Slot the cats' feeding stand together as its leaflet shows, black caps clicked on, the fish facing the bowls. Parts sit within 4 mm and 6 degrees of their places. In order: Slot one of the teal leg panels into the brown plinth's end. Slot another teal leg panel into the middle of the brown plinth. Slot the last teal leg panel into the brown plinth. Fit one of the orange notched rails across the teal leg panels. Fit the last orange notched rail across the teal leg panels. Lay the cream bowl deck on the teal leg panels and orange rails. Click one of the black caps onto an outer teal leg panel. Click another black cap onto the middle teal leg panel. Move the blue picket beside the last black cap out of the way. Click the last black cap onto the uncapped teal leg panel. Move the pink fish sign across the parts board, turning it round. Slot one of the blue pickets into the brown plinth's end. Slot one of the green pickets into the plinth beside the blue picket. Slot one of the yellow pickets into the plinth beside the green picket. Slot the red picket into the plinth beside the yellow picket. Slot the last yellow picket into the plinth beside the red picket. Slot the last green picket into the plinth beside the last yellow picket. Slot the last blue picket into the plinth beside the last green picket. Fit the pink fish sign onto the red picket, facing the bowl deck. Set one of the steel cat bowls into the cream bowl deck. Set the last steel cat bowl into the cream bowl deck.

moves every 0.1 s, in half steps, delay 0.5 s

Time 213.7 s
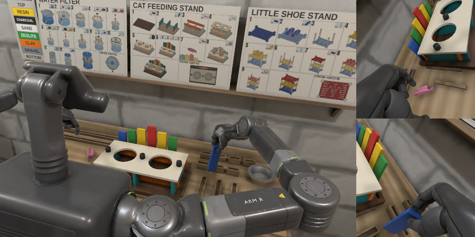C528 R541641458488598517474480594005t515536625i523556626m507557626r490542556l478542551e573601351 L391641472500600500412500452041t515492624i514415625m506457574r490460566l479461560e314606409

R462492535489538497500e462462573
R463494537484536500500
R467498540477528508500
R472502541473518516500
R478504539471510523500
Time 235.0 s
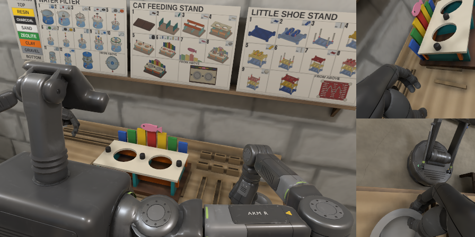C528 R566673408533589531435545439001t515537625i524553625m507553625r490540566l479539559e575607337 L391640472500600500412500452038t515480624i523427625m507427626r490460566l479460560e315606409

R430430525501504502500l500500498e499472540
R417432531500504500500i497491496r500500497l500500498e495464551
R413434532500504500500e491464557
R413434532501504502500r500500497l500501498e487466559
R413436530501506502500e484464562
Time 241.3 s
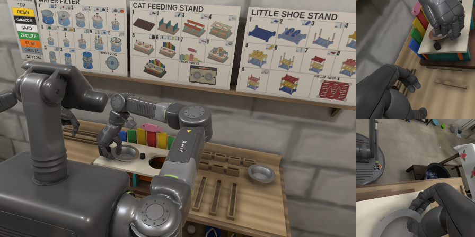C528 R442651454518596522416526453022t515528624i523565625m505565625r490540559l479540554e516593415 L390641472500600500412500452038t515480624i523427625m507427626r490460566l479460560e315606409

R526454497r500500502l500500502
R557452497501504498500r500500502l500500502e535472482
R586468497501506496500r500500502e553478475
R607486497498506494500e566492469
R615498497498506494500e573500463
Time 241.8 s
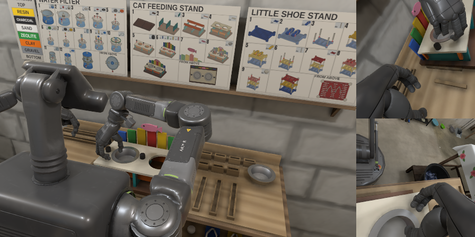C528 R442647454517596522416526453036t515521624i523572625m506572625r490540564l479539558e516591414 L390641472500600500412500452038t515480624i523427625m507427626r490460566l479460560e315606409

R618500499500508494500e568500462
R616498499500508494500e565502459
R615498497498508494500e558504461
R615498497498508494500e557506457
R615500497500506494500e550508461
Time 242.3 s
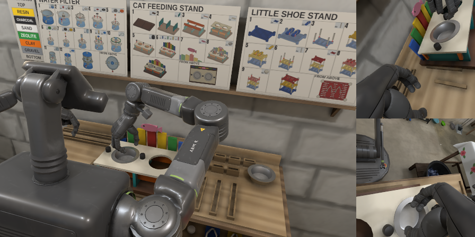C528 R464641454522595521415529456036t515521624i523572625m506572625r490540566l479539560e531588407 L391640472500600500412500452038t515480624i523427625m507427626r490460566l479460560e315606409

R614500500500506494500e544508463
R610504499500508494500e538506465
R605512498498508494500e533508468
R599520498498506494500e529514471
R595528499500506494500e527520476
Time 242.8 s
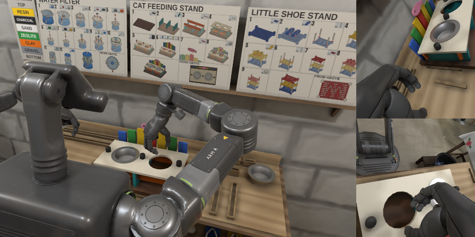C528 R494641453528594519413533462036t515521624i523572625m506572625r490540566l479539560e547589396 L390641472500600500412500452038t515480624i523427625m507427626r490460566l479460560e314606409

R591530500500506494500e524518475
R589532498e519516480
R588534496499504496500e517516481
R589534498501506496500
R589534498500506494500
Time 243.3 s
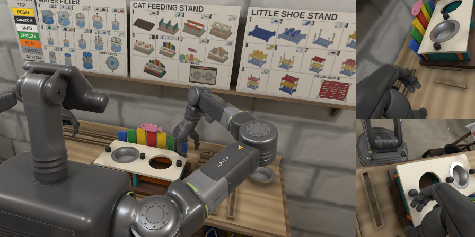C528 R521645454533593517413537467036t515521624i523572625m506572625r490540566l479539560e556592387 L390641472500600500412500452038t515480624i523427625m507427626r490460566l479460560e314607409

R587534499500506494500
R587534499501506496500
R589534498501506496500e505512495
R589532498501504496500
R587532499500504494500
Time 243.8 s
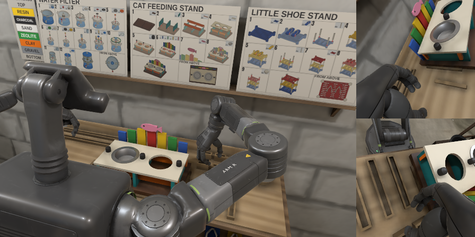C528 R544654454537592515413540471036t515521624i523572625m506572625r490540566l479539560e560597382 L390640472500600500412500452038t515480624i523427625m507427626r490460566l479460560e314606409

R584534497498506494500
R572528499
R558520499501504496500
R533510499
R512502499
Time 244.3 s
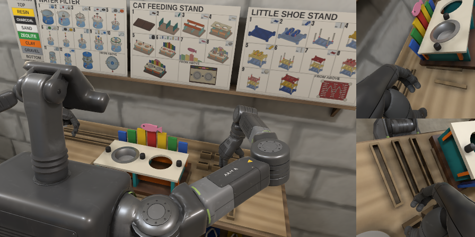C528 R567663454541590513413543475036t515521624i523572625m506572625r490540566l479539560e562602382 L391641472500600500412500452038t515480624i523427625m507427626r490460566l479460560e314606409

hold
hold
hold
hold
hold
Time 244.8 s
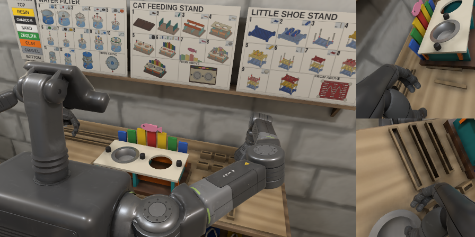C528 R579668454544589511414545478036t515521624i523572625m506572625r490540566l479539560e560605384 L391641472500600500412500452038t515480624i523427625m507427626r490460566l479460560e314606409

R498498499
hold
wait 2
R504506499t500505500i500496500m500496500
R508514500
R508520500t500505500i500496500m500496500
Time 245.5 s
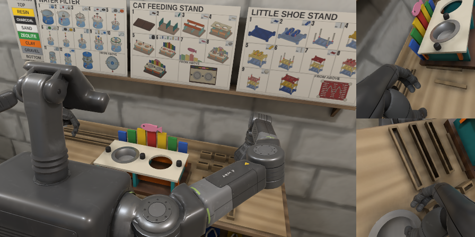C528 R579668454544589511414546478036t515521624i523572625m506572625r490540566l479539560e560605384 L391641472500600500412500452038t515480624i523427625m507427626r490460566l479460560e314606409

R508516500501498502500t500504500i500496500m500496500
R506508500t500504500i500496500m500496500
R502502499500500500500t500504500i500496500m500496500
Rt500504500i500496500m500496500
Rt500504500i500496500m500496500
Rt500504500i500496500m500496500
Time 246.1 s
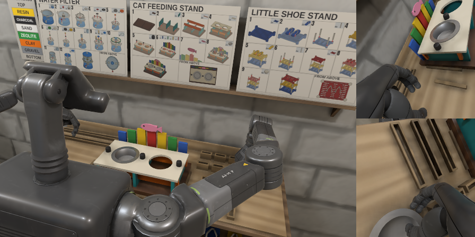C528 R580672454544589512414545477026t515526624i523568625m506567625r490540566l479539560e560607385 L391641472500600500412500452038t515480624i523427625m507427626r490460566l479460560e314606409

Rt500504500i500496500m500496500
Rt500504500i500496500m500496500
Rt500504500i500495500m500496500
Rt500504500i500495500m500496500
Rt500505500i500495500m500496500
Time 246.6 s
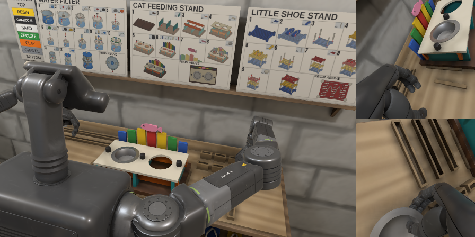C528 R581673454544589511414545477014t515532624i523561625m506561625r490540566l479539560e559608386 L391641472500600500412500452038t515480624i523427625m507427626r490460566l479460560e314606409

Rt500505500i500495500m500496500
R493488496t500500499i500500499m500496500
R479468491500498500500t501508497i499496498m500498499r500500499l500500499
R459448486500496500500t502517494i498493497m499495497r500500497l500500497e514466475
R436436480501496502500t502523491i498490497m499493495l501500497e518460466
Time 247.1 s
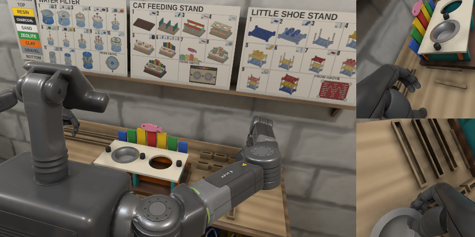C528 R581673454544589512414545477002t515538625i524555626m506555625r490540566l479539560e559608386 L391641472500600500412500452038t515480624i523427625m507427626r490460566l479460560e314606409

R421432476501496502500i498490496m499492495r500500497e516462469
R415432476501494502500i498489496m500490495r500500497l501501498e512468470
R413430476501494502500t503520492l501501498e507468479
R415430476501494502500i497491496r500500497l500500498e503468482
R416430475501494502500r500500497l500500498e499468490
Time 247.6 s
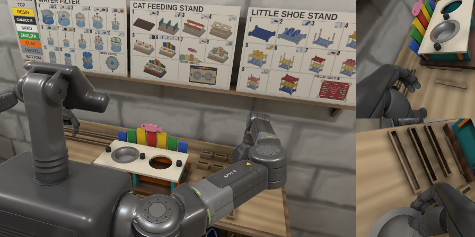C528 R573664452543589513414545476000t515540624i524554625m506553625r490540564l479539557e562602381 L391640472500600500412500452038t515480624i523427625m507427626r490460566l479460560e314606409

R416432475501494502500e496470495
R415430476501494502500r500501497l500501498e491468498
R415432476501494502500
R413440478499494502500
R406452482499494502500t504520492r499501499l500501499
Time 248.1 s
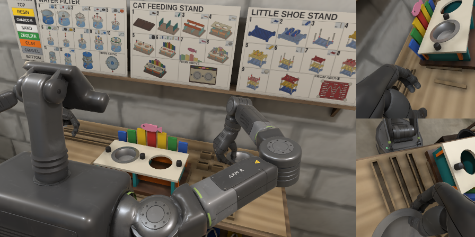C528 R551647446542589516415545471000t514540624i523552625m507553625r490540560l479540554e564594375 L391641472500600500412500452038t515480624i523427625m507427626r490460566l479460560e314606409

R400472490501492502500e475478530
R394496498501492502500e469478538
R393514504501492502500i499491497r500502499l500501499
R394524506501492502500
R396528508501492504500
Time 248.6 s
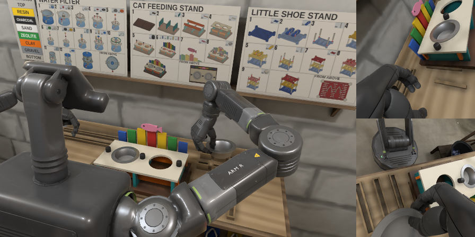C528 R528631441540590518416544467000t514540624i523553625m507553625r490541557l479541552e561586376 L390641472500600500412500452038t515480624i523427625m507427626r490460566l479460560e314606409

R396528508501492504500e454500552
R396528508503492503500e446498554
R400528507502492501500e444500553
R418534504502492501500e452506544
R451540501
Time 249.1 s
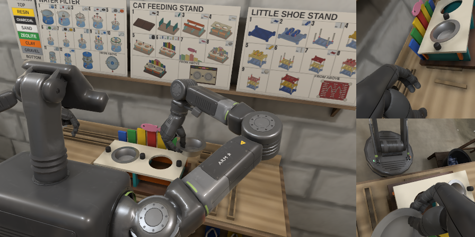C528 R500635443537590521418543461000t515540624i524552625m507553625r490543556l478542551e552584388 L390641473500600500412500452038t515480624i523427625m507427626r490460566l479460560e314606409

R481536499501498502500
R498516499
hold
Rt504521491i497492497m498490494
hold
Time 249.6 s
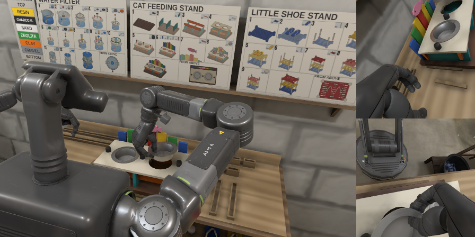C528 R478644445535590525421543456000t515540624i524552625m507553625r490543556l478542551e540585400 L390641472501600500412500452038t515480624i523427625m507427626r490460566l479460560e314606409

R501500498501498502500
R508506498506496515500
R513514496509492526500
R516518498505494526500
R510516499497496519500
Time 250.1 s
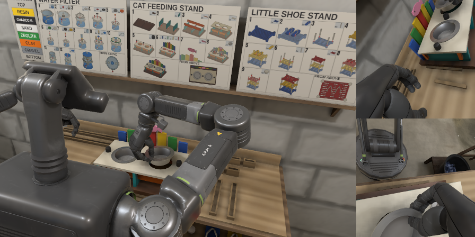C528 R477646445534591525420542456000t515540624i523553625m506553624r490543556l478542551e540586401 L390641472500600500412500452038t515480624i523427625m507427626r490460566l479460560e314606409

R504512501495500514500
R502508499494500510500
R501504498
R503502497
hold
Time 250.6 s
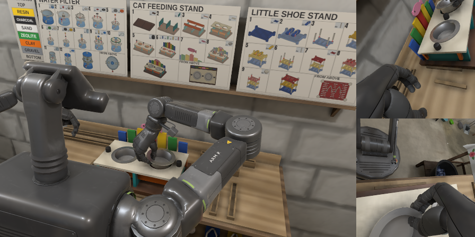C528 R479650445518594528416529454000t515540624i523553625m506552624r490543556l478542551e548593397 L391640472500600500412500452038t515480624i523427625m507427626r490460566l479460560e315606409

hold
hold
hold
hold
Ri498491496m499492496
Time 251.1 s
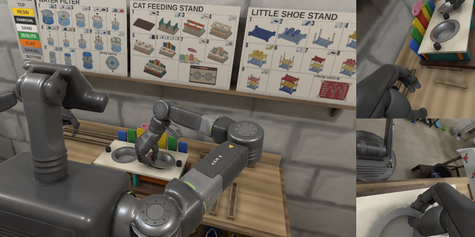C528 R479651445513596526415525453000t515540624i523553625m506552624r490543556l478542551e549596396 L390641472500600500412500452038t515480624i523427625m507427626r490460566l479460560e314606409

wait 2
Rt502511496i499495498m500496498
R501496498t500499500i500500501m501500500
R499496496i500501500m501501500
R499494496t500499500i500501500m500502500
R499494496t500499500i500502499m500503500
Rt500498500i500503500m500503500
R499496496t500491500i500510500m500509501r500498504l501498502
R499496496t500487500i500514500m500514501r500499504l500499502
R499494496t500486500i500514500m500515501r500498507l500499504
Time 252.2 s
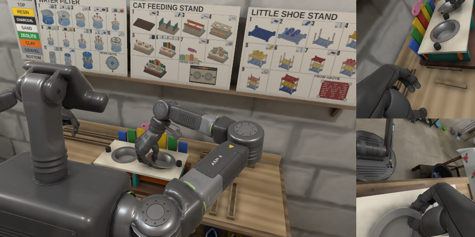C528 R479651445514596526415525453001t515538625i523554625m506553624r490543556l478542551e549596396 L390641472500600500412500452038t515480624i523427625m507427626r490460566l479460560e314606409

Rl500499503
R499496496r500500504l501497504
R499494496r500500502l501498503
R499480496r500500502l501499504e498486499
R503464495500502500500e500478494
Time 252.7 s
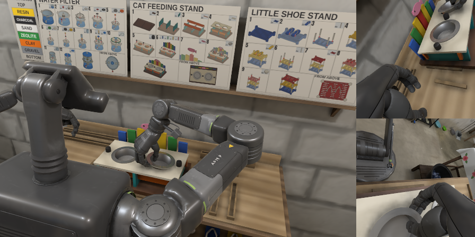C528 R478650445514596526415525453027t515526625i523568625m506568625r490541560l478541553e548595396 L390641472500600500412500452038t515480624i523427625m507427626r490460566l479460560e314606409

R516452491499510502500r500500502e512478482
R532452489499520504500r500499501e526482468
R551470488498530507500e538492456
R563486487496536507500
R568498483494538510500
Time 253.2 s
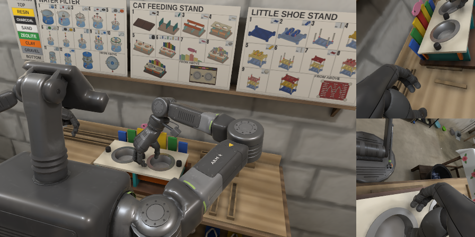C528 R478647444514596526415525453036t515521624i523572625m506572626r490541565l479539559e548593396 L390641472500600500412500452038t515480624i523427625m507427626r490460566l479460560e314606409

R568500483496538509500
R567498486496538509500
R567496486496538507500e537504438
R568498483496538507500
R568498483496538509500
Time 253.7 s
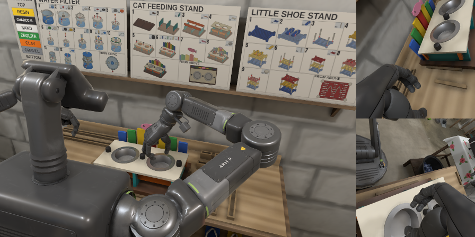C528 R490640441514597519405518476036t515521625i523572625m506572626r490540566l479539559e558592384 L390641472500600500412500452038t515480624i523427625m507427626r490460566l479460560e314606409

R568498483496538509500
R569498485496538507500
R567498486496538507500
R567498486496538509500
R566498484496538509500e515506442
